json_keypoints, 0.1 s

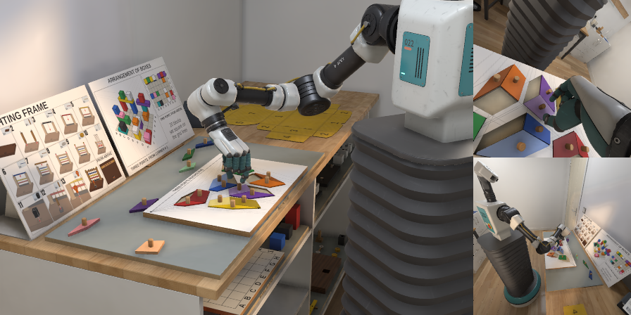R 324 -373 931, -1 -1 -100, -39 92 0, 16, tips 14 25 124, 15 69 125, 7 44 67, -10 42 59, -22 41 54. Base. Camera 991 1062 1567, -40 -85 -34, -91 42 0
{"arm": {"points": [325.2, -372.8, 1051.5, 330.7, -390.2, 931.5, 316.6, -356.7, 931.5], "thumb": [14.4, 24.9, 124.2], "index": [15.2, 68.6, 125.3], "middle": [6.7, 43.8, 66.7], "ring": [-10.3, 41.7, 59.3], "little": [-22.0, 40.6, 53.8]}, "base": [0.0, 0.0, 0.000]}

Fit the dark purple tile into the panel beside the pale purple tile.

{"arm": {"points": [364.2, -377.7, 1057.8, 365.7, -396.2, 937.8, 359.4, -359.6, 937.8], "thumb": [14.5, 23.7, 124.2], "index": [15.0, 69.6, 125.3], "middle": [6.7, 43.7, 70.6], "ring": [-10.4, 40.8, 63.1], "little": [-21.3, 39.5, 56.5]}}
